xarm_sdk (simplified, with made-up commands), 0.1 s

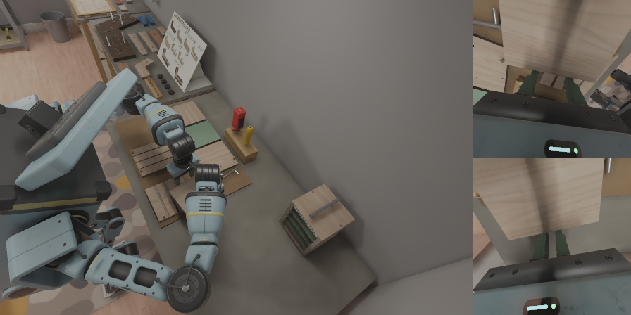R 488 -254 105, 1 -2 -100, 99 16 1, 14. L 464 -106 104, 0 2 -100, -99 -16 0, 51. Base. Camera 289 -603 944, 39 46 -79, 84 -53 11
right.set_servo_cartesian([488.3, -253.7, 105.3, 179.7, 1.5, 98.9])
right.set_gripper_position(110)
left.set_servo_cartesian([464.4, -106.5, 103.8, -179.9, 1.0, -80.7])
left.set_gripper_position(392)
base.move(0.0, 0.0, 0.0)

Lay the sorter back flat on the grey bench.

right.set_servo_cartesian([486.2, -246.9, 106.0, 179.8, 0.3, 99.3])
left.set_servo_cartesian([464.5, -113.3, 105.8, -179.8, -0.3, -80.5])
left.set_gripper_position(389)
base.move(1.1, -9.4, 0.0)
